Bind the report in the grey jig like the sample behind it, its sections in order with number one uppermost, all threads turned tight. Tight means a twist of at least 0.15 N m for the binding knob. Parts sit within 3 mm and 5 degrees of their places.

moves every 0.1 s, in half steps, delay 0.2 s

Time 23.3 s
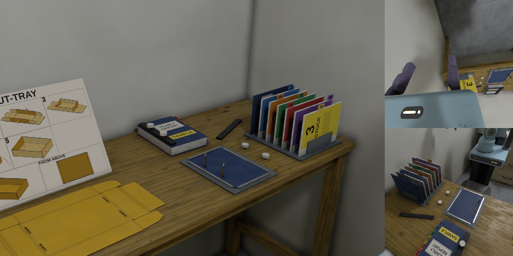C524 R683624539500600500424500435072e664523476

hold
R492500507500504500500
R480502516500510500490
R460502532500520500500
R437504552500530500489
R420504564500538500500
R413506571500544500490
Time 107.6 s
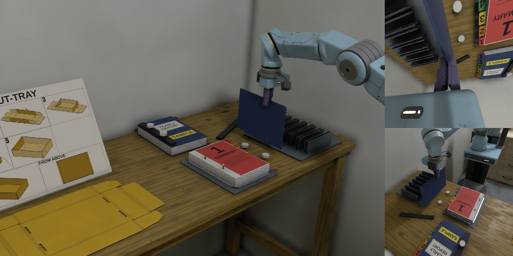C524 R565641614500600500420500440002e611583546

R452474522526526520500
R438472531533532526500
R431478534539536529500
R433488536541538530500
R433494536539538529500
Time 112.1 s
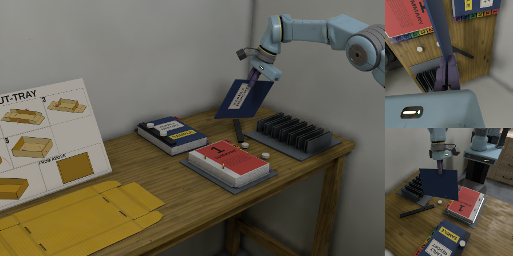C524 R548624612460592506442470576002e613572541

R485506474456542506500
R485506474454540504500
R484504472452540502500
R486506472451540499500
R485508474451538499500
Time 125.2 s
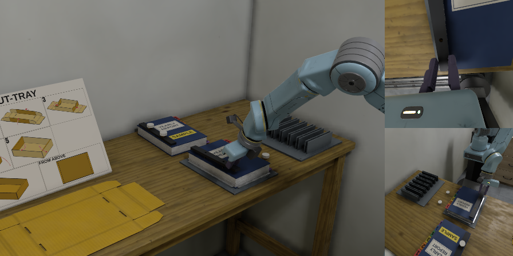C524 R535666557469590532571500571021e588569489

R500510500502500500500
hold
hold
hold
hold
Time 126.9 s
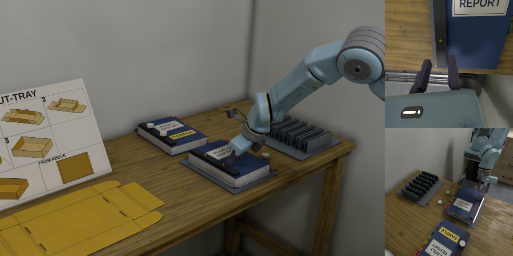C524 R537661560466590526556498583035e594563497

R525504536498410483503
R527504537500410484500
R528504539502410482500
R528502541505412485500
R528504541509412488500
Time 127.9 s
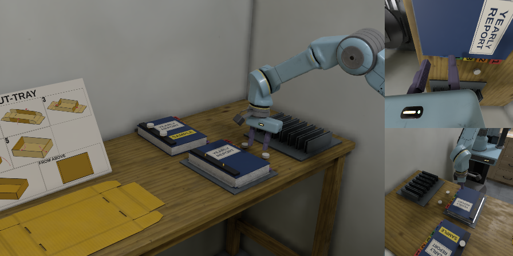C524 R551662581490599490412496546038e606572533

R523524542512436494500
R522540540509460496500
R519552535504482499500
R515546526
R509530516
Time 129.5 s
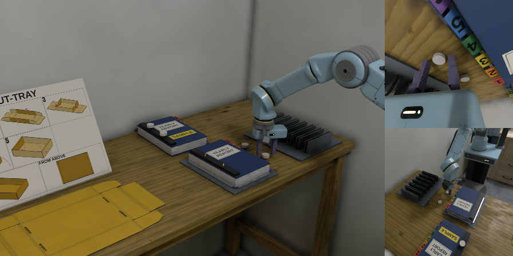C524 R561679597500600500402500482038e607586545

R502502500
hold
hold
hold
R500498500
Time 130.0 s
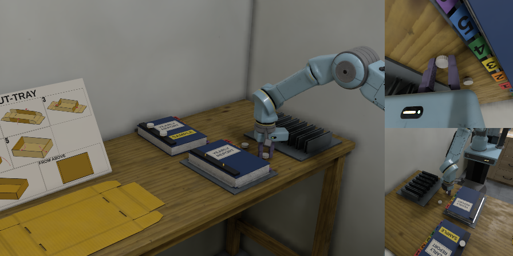C524 R562681598500600500402500482023e608586545

R500486500
R500468500500498500500
R498440498500496500500
R497422495500490500500
R492430488500470500500
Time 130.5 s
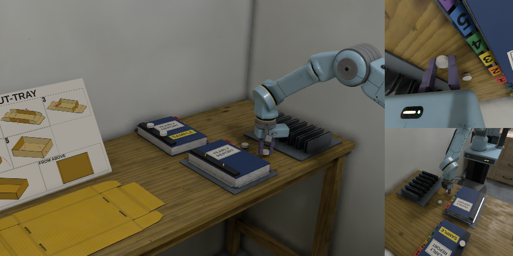C524 R562677598500600500402500481023e608584545

R484452480500448500500
R477476474500428498500
R472492469500414498500
R469498466500406500500
R471498467500404502500
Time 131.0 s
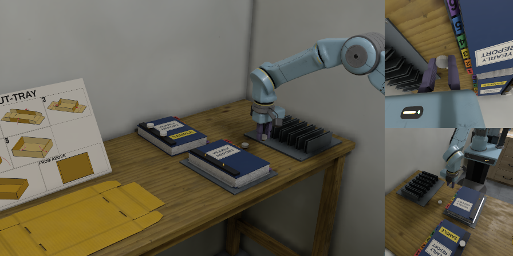C524 R558663593500600500420500440023e611576541

R471498467500404500500
R471498467500406500500e503504505
R469498464500404500500
R471498467502404500500
R469498466500404500500
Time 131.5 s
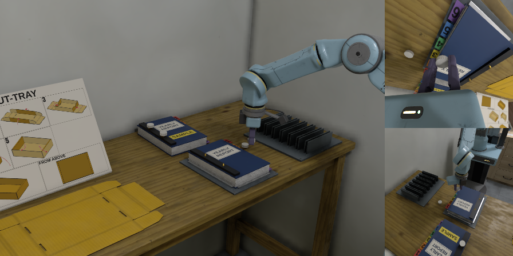C524 R550662583500600500497500400023e611576542

R471498467500404500500
R471500467500404500500
R471498465500406500500
R471498467500406500500
R471498467500408500500
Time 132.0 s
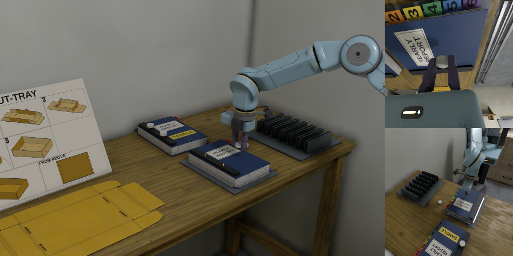C524 R542662575500600500572500430023e610578542

R467502464500424500500
R466506460500446500500
R469510464500472500500
R477508476500490500500
R487506487
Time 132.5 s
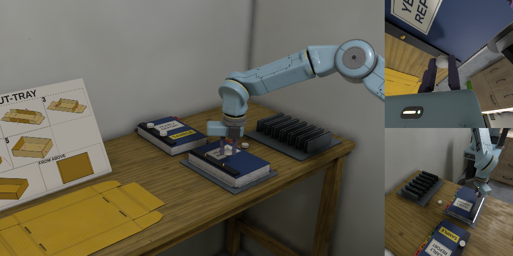C524 R533662564500600500600500499023e606581540

hold
hold
hold
R500508500
R500516502
R500518502
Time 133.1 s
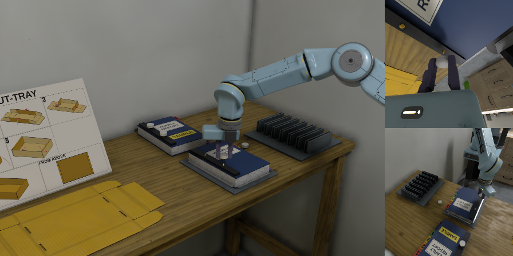C524 R530664562500600500600500501023e603582538

R500512500
R500510500
R500510500
R500508500
R500508500
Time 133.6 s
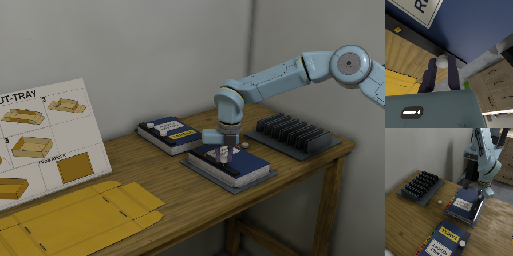C524 R530667562500600500600500501023e603584539

R500504500
hold
hold
R498502498500524500500
R499502496500550502500
R497504493500576502500e484486472
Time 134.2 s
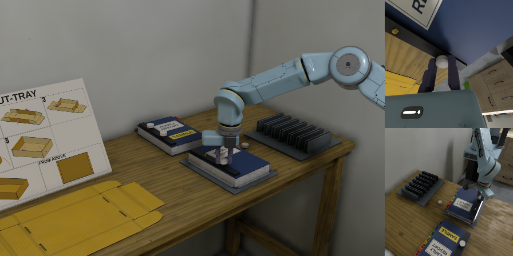C524 R531668562500600500600500501023e602585539

R494502490500596500500
R492502492500604500500e478490462
R492502492500606500500
R489502493500608500500
R489502495500610500500
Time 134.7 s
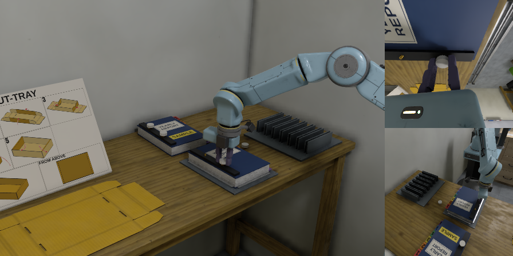C524 R530668560500600500575500434023e599582532

R486502499500612500500
R485502501500612500500
R487502503500612500500
R487502505500610500500
R488502510500612500500
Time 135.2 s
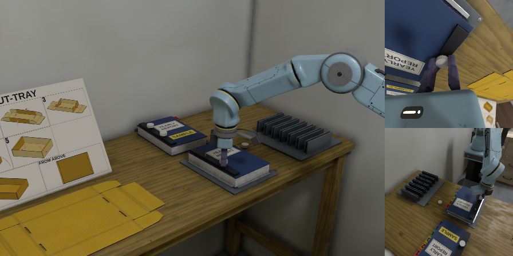C524 R527668559500600500481500402023e593583525

R490502510500612500500
R491502512500612502500
R495502513500612502500
R497502514500610502500
R499504514500612502500
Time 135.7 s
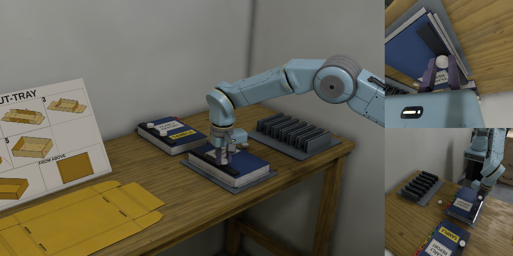C524 R525668561500600500406500467023e588586519

R501504515500614500500
R503504513500610500500
R506504512500610500500
R508504510500614500500
R510504508500612500500
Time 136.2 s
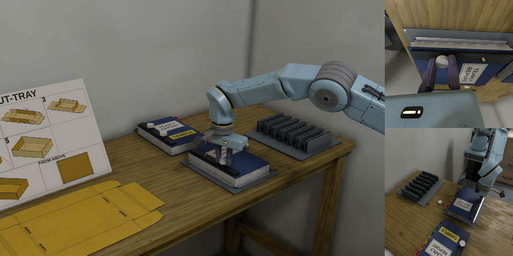C524 R525668564500600500423500564023e585590516

R511504507500612500500
R512504503500612500500
R512504501500612500500
R508504500500594500500
R506504499500570500500
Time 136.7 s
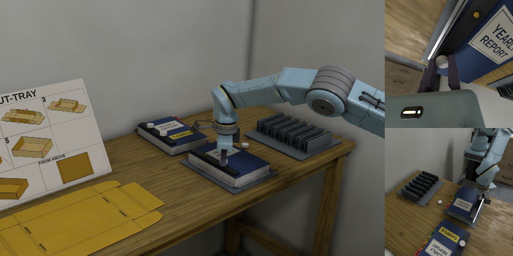C524 R528668565500600500517500599023e583591510

R504504501500540500500
R502504500500516500500
hold
hold
R503504505500500500510
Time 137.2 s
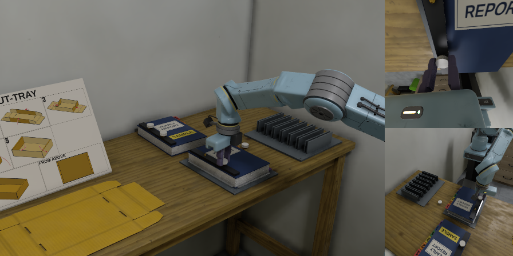C524 R529668564500600500566500575023e581592506

R505504507500496500508
R502502509500476500500
R495498505500452500500
R490496506500424500500
R487498505500400500500
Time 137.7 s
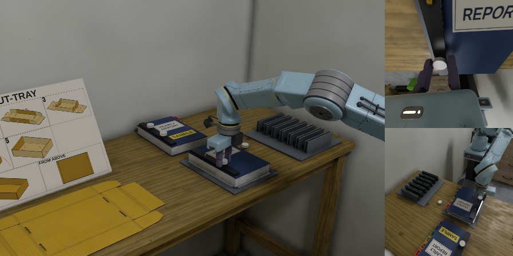C524 R530669565500600500560500580031e581592507

R485498503500392500500
R484500498502390500500
R486500497502390500500
R487498493500390500500
R490500492500390500500
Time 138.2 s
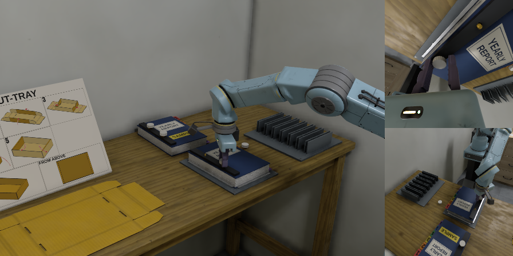C524 R526669566500600500475500597031e584591514

R490500488500390500500
R493500484500388500500
R495500485500388500500
R499500485500390500500
R503500484500388500500
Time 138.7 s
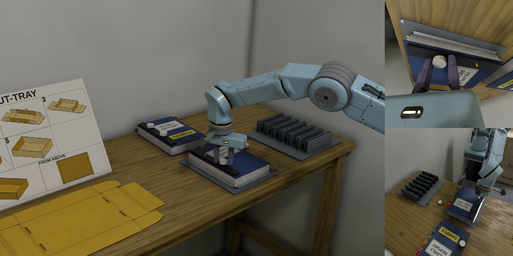C524 R524668564500600500407500537031e586590518

R507500485502390500500
R509500488502390500500
R510500490500388498500
R512500492500390498500
R513500495500390500500
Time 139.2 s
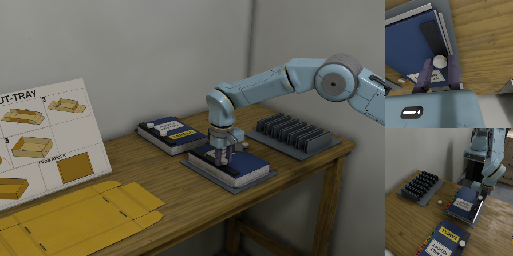C524 R525668559500600500429500430031e590585521

R515500497500390500500
R516500502500388500500
R516500503500390500500
R513500507500392500500
R510500508500396500500
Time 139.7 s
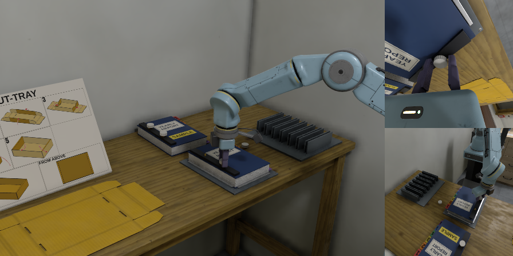C524 R528669558500600500525500403031e595582527

R510500512500396500500
R507500514500394500500
R503502513500392500500e526522547
R501500515500392500500e533536563
R499498514500410500500e524536550
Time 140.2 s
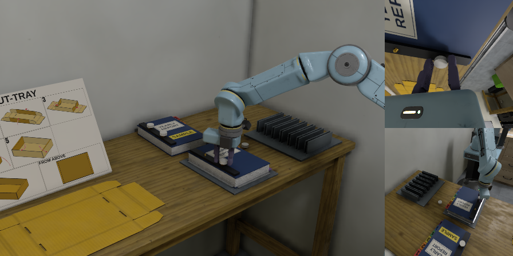C524 R531668561500600500592500460031e600582535

R492498508500432500488e509526525
R492502500500462500500e500516508
R498502502500486500500e500506502
hold
R500502500500502500500
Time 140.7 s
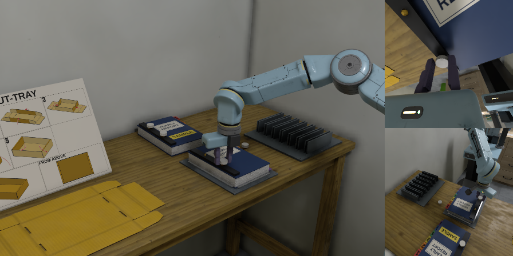C524 R530668563500600500591500541024e605589545

R500502498500520500493
R501502496500544500504
R502502492500572500500e487478475
R500502490498596500500e476466452
R499502487500606500500e468466442
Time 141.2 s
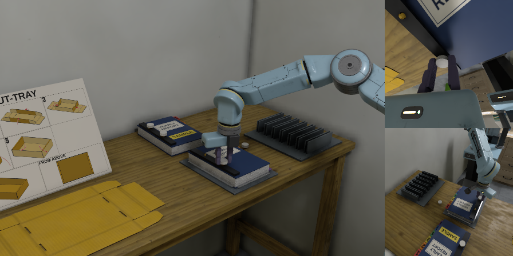C524 R530668563500600500596500527023e605589544

R496502489500608500500e474476451
R494502490500606500500
R492502492500606500500
R490502492500606500500
R489502493500608500500
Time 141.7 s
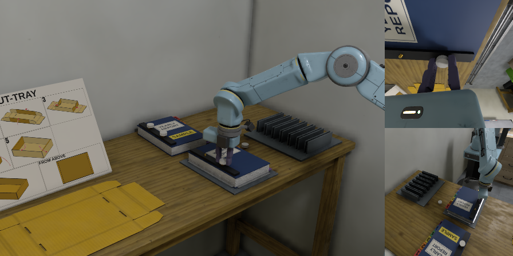C524 R530668560500600500583500445023e599582532

R486502497500610500500
R486502499500610500500
R485502503498612500500
R487502505498612500500
R486502507500610500500
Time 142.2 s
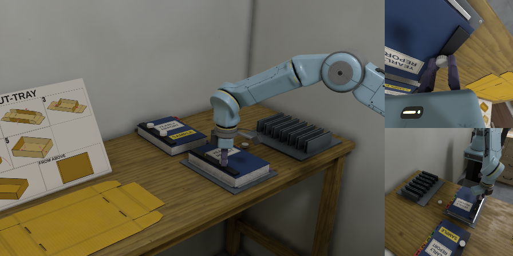C524 R527668559500600500486500401023e594582525

R488502510500610500500
R491502512500610500500
R493502513500610500500
R495502515500610500500
R499502514500610500500
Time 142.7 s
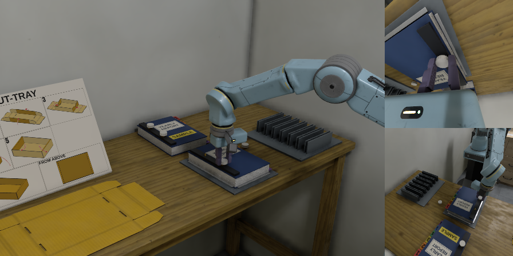C524 R525668561501600500407500463023e589586520

R501502515502610502500
R503502513502610500500
R506502512500610500500
R508502510500610500500
R510502508500612500500
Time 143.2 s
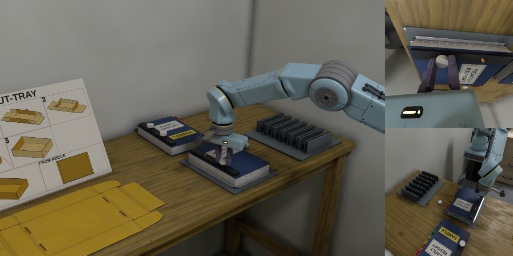C524 R525668563500600500415500553023e585589516

R511502507500612500500
R511502505500612500500
R512502501500610500500
R510502500500596500500
R508502500500576500500
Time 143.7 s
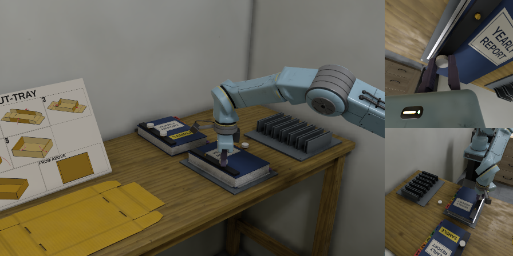C524 R528668565500600500514500599023e583590510

R504502501500546498500
hold
R502502502500504500500
hold
R502502502500500500510
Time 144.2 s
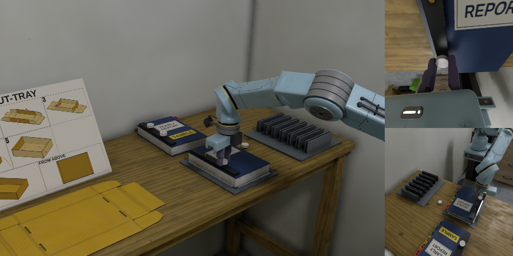C524 R529668564500600500566500575023e581592506

R501502504500498500508
R505502507
R504502509500484500500
R500502510502462500500
R492502507500434500500
R489500504500408500500
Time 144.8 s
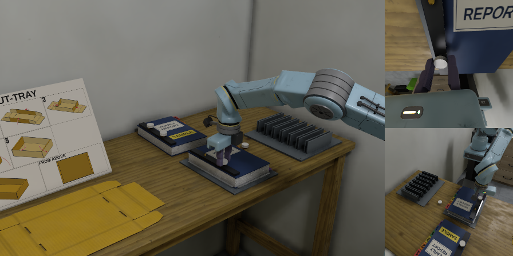C524 R530669565500600500560500580031e581591507

R487500503500392500500
R485498501502388500500
R484500497502390500500
R485500495500390500500
R488500491500388498500
